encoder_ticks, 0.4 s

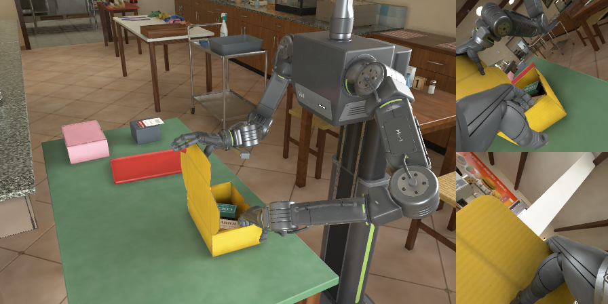R joints 17 14 -52 114 -53 -62 64, 530 -15 260, 79 0 -61, 61 0 79, 81, tips 12 -11 103, 18 88 105, 3 90 105, -11 90 102, -24 87 86. L joints 27 59 -60 103 108 -42 -75, 388 166 84, 3 -25 -97, -10 96 -25, 53, tips 13 -7 105, 18 -72 105, 3 -73 105, -10 -73 102, -23 -75 92. Torso joints 812. Base. Camera 790 956 796, -33 -82 -46, -93 37 0
2242,2207,1459,3343,1445,1343,2781,81,12,-11,103,18,88,105,3,90,105,-11,90,102,-24,87,86,2357,2725,1369,3217,3281,1568,1197,53,13,-7,105,18,-72,105,3,-73,105,-10,-73,102,-23,-75,92,812,0,0,2048

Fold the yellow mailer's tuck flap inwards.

2196,2251,1413,3305,1199,1414,2992,81,12,-10,104,18,90,104,3,89,105,-11,90,102,-24,88,86,2360,2719,1364,3210,3275,1565,1201,52,13,-7,104,18,-72,105,4,-72,106,-11,-72,102,-23,-75,92,812,0,0,2048
